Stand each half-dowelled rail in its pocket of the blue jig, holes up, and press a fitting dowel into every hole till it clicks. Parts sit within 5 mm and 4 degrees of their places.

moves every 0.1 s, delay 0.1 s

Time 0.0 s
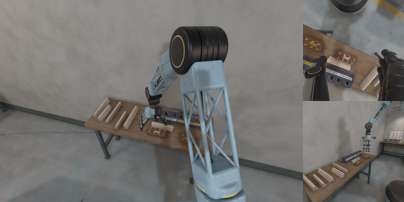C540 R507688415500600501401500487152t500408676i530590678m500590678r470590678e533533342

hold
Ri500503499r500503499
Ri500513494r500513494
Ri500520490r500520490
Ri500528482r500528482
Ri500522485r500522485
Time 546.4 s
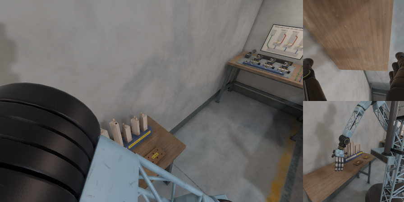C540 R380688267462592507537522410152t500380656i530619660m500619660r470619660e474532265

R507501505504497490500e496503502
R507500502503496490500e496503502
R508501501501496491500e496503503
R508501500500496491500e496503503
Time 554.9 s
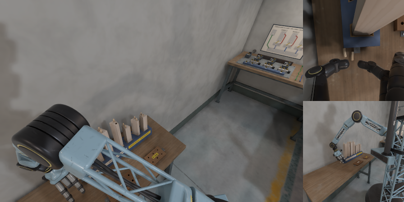C540 R389716336527596510560491420021t500477658i530619662m500521660r470625657e447569300

Ri500505496
Ri500504497
hold
hold
hold
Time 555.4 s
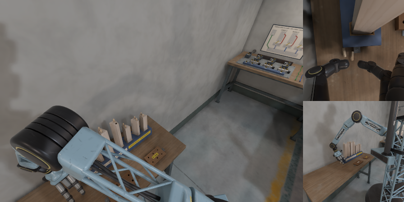C540 R390716335527596510560491420021t500477658i530624658m500521660r470625657e447569300

R500505499501498500500
R500511499501497501500
R500516499
R500516500501499501500
R500515500
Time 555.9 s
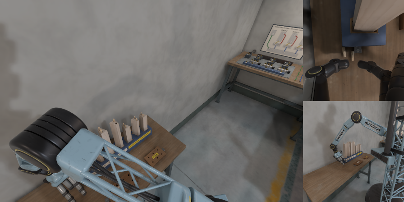C540 R389721335526596511562492422021t500477658i530624658m500521660r470625657e445572299

R500513499
R500509500
R500506499
hold
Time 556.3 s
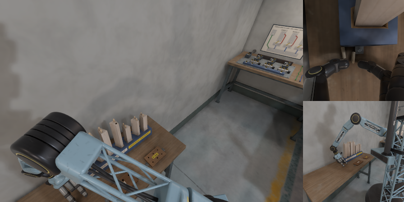C540 R389725335526596512562493422021t500477657i530624658m500521660r470625657e444574299

hold
Rt500499502
hold
Rt500500502m500498500
Rt500503502m500495500
hold
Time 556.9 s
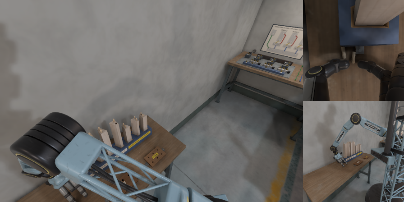C540 R389725335525596513562494422019t500478657i530624658m500520660r470625657e444574299

Rt500503501m500495500
Rt500503501m500495500
Rm500495500
Rt500503501m500495500
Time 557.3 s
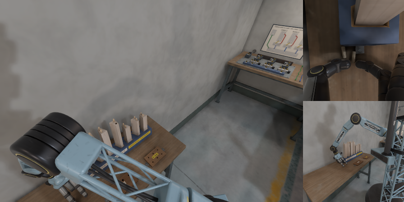C540 R389725335525596513562494422010t500481657i530624658m500514660r470625657e444574299

Rt500503501m500495500
Rt500503501m500495500
Rt500503501m500496500
Rt500499500m500498499
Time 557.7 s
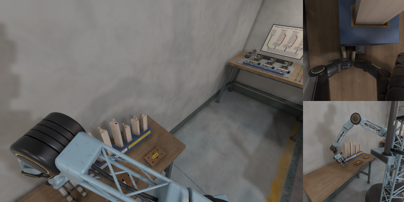C540 R389725335525596513562494422003t500484657i530624658m500509661r470625657e444574299

Rt500501499i500498502m500496497r500497503
Ri500494505r500493506
Rt500503499i500491507m500495497r500493506
Rt500503500i500491507r500492506
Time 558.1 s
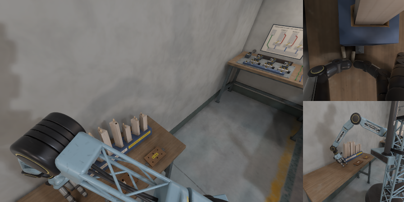C540 R389726335525596513562494422003t500483656i530620661m500509660r470621660e444574299

Ri500492506m500495498r500492506
Ri500492505r500492506
Ri500493505r500492506
R501502500
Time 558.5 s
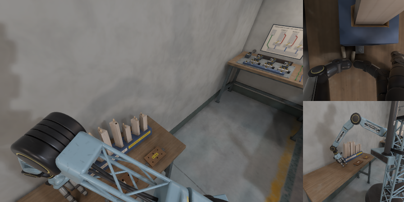C540 R389725335526596512562493422003t500483657i530609669m500509660r470617664e444574300

R500500499i500494503r500492506
R498500497i500498501
R495500494
R493501492i500497501
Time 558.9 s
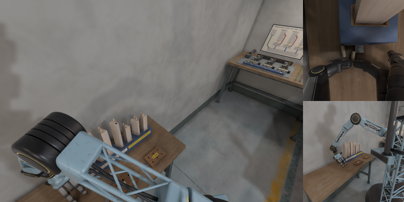C540 R388725334526596511563492422002t500483658i530604672m500509660r470614666e444574300

R492501491
R493501489
R494501487i500498501r500496502
R495501484
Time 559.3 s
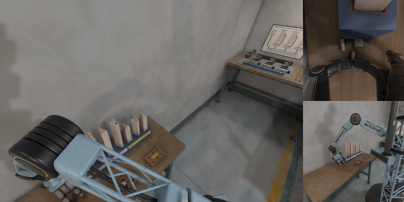C540 R385725330526596511563492423002t500483658i530601673m500509660r470613667e443575298

R496502482r500496503e496499484
R497502481r500492505
R498501481
R498501481r500496502
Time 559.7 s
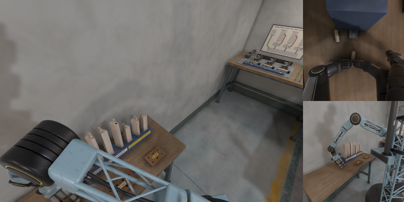C540 R383725323526596511563492423002t500483658i530600674m500509660r470610668e442575293

R497502481r500495503
R498503484t500503498r500494504
R499502488
R499502491
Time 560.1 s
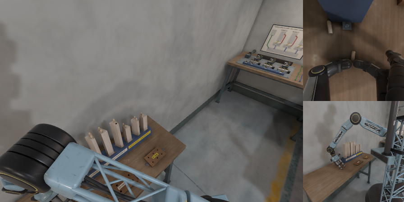C540 R382725316527596511563491423002t500483658i530600674m500509660r470610669e441575291

R499502494r500495503
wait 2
Rt500502499m500496498r500497502
Rt500501500m500499500r500499501
Rt500499500m500501500r500500501
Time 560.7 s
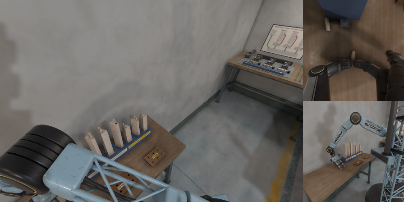C540 R382725315527596510563491423002t500483658i530600674m500509661r470609669e441575290

hold
R501502499t500498500m500502500r500499500
Rt500498500r500498501
Rt500496500m500504500
